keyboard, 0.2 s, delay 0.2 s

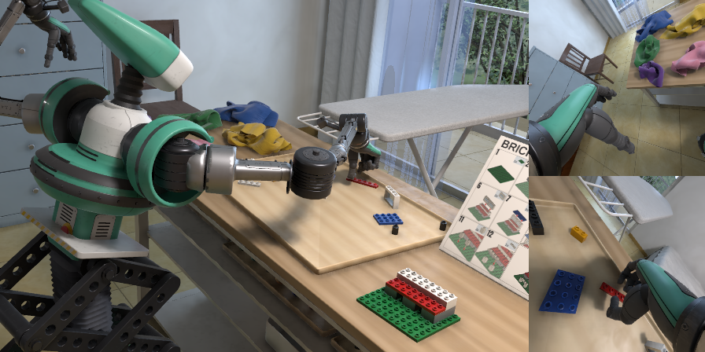R 304 697 1679, -1 100 0, 54 0 84, 15, tips 17 26 106, 17 68 108, 7 44 74, -10 40 66, -21 39 59. L -570 430 1816, -2 100 -1, -35 -2 -94, 96, tips 15 12 123, 21 -106 124, 4 -106 125, -13 -107 122, -28 -104 102. Base. Camera 719, 2 39 92, 100 -5 0

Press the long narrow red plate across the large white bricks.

R> f7
